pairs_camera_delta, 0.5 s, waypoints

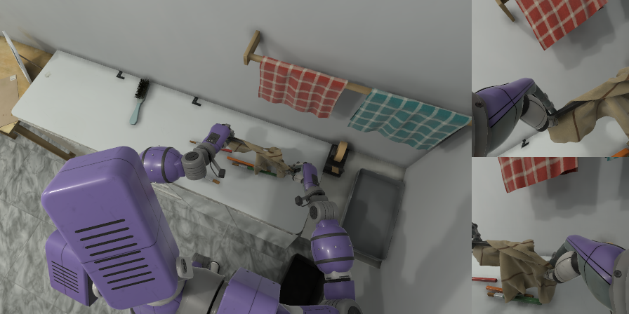R 194 46 1096, -53 -11 84, 38 -92 12, 0, tips 15 42 125, 23 50 126, 5 48 126, -13 47 121. L -22 -70 1086, 29 -2 96, -33 94 11, 5, tips 15 -35 125, 21 -54 126, 4 -55 126, -13 -47 122. Base. Camera 1965, -8 -36 -93

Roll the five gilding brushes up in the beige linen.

R: position x=+14 y=+9 z=-26 rotation rx=+3.0 ry=+1.3 rz=-0.8 thumb thumb_x=+3 thumb_y=+22 thumb_z=-10 index index_x=-3 index_y=-12 index_z=-5 middle middle_x=+0 middle_y=-7 middle_z=-4 ring ring_x=+0 ring_y=+0 ring_z=+0 | L: position x=-15 y=+18 z=+8 rotation rx=-1.7 ry=-0.6 rz=+0.5 grip=-5 thumb thumb_x=+2 thumb_y=-20 thumb_z=-7 index index_x=-1 index_y=+13 index_z=-5 middle middle_x=+0 middle_y=+6 middle_z=-3 ring ring_x=+0 ring_y=+0 ring_z=+0 | base forward=+0 left=+0 turn_left=+0.0
